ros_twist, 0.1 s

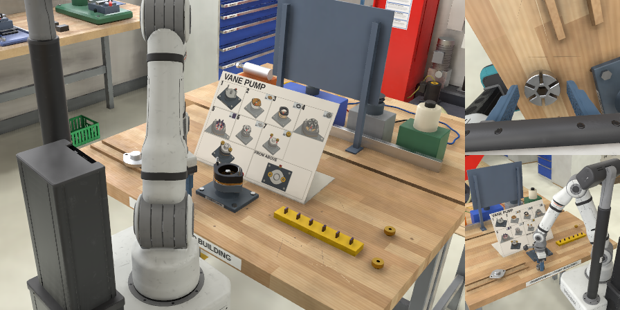R 299 266 878, 0 0 -100, 98 -19 0, 70. Base. Camera -474 -720 1675, 63 62 -47, 72 -70 3

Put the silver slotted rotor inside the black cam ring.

twist: {linear: {x: 0.000, y: 0.000, z: 0.000}, angular: {x: 0.00, y: 0.00, z: 0.00}}
gripper: {position: 0.030}
cmd_vel: {linear: {x: 0.000, y: 0.000}, angular: {z: 0.00}}
